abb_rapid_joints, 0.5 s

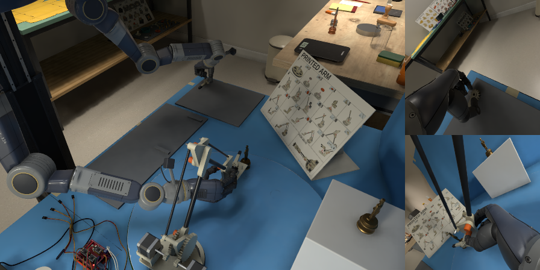R joints 7 30 -42 46 135 -25 -37, 615 73 118, 11 97 -19, 99 -11 2, 28, tips 15 26 124, 21 69 125, 4 69 125, -13 64 121, -28 66 110. L joints 63 40 -20 43 -24 -85 98, 278 678 19, 0 0 -100, 80 -61 0, 11, tips 18 -29 107, 18 -65 108, 7 -44 74, -10 -40 66, -22 -39 60. Torso joints 622. Base. Camera 838 -548 816, -33 69 -65, 90 43 -1
T_ROB_R: MoveAbsJ [7.3,29.8,-41.7,46.1,134.8,-24.7,-37.2], vmax, fine, tool0;
T_ROB_R: g_MoveTo 27.6;
T_ROB_R: Set_thumb [15.3,26.4,124.0];
T_ROB_R: Set_index [20.8,69.1,125.3];
T_ROB_R: Set_middle [4.4,68.8,125.2];
T_ROB_R: Set_ring [-12.6,63.6,121.4];
T_ROB_R: Set_little [-27.6,66.2,109.7];
T_ROB_L: MoveAbsJ [62.7,40.4,-20.1,43.0,-23.8,-85.5,98.0], vmax, fine, tool0;
T_ROB_L: g_MoveTo 10.7;
T_ROB_L: Set_thumb [17.6,-28.8,106.6];
T_ROB_L: Set_index [17.8,-65.2,108.3];
T_ROB_L: Set_middle [6.6,-43.8,74.0];
T_ROB_L: Set_ring [-9.8,-40.1,66.3];
T_ROB_L: Set_little [-21.5,-38.8,59.5];
Set_torso [622.1];
Set_base [0.0,0.0,0.0];

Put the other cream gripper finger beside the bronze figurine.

T_ROB_R: MoveAbsJ [7.2,29.9,-41.7,46.1,134.8,-24.7,-37.3], vmax, fine, tool0;
T_ROB_R: g_MoveTo 12.9;
T_ROB_R: Set_thumb [15.5,41.4,120.0];
T_ROB_R: Set_index [20.0,59.2,123.3];
T_ROB_R: Set_middle [4.9,64.0,124.3];
T_ROB_R: Set_ring [-12.6,63.6,121.5];
T_ROB_R: Set_little [-27.4,66.8,109.6];
T_ROB_L: MoveAbsJ [62.5,40.6,-20.1,41.2,-23.9,-84.1,98.8], vmax, fine, tool0;
T_ROB_L: g_MoveTo 6.5;
T_ROB_L: Set_thumb [17.6,-33.8,106.6];
T_ROB_L: Set_index [17.9,-59.8,107.8];
T_ROB_L: Set_middle [6.6,-43.8,73.3];
T_ROB_L: Set_ring [-9.9,-40.0,66.2];
T_ROB_L: Set_little [-21.3,-38.7,59.6];
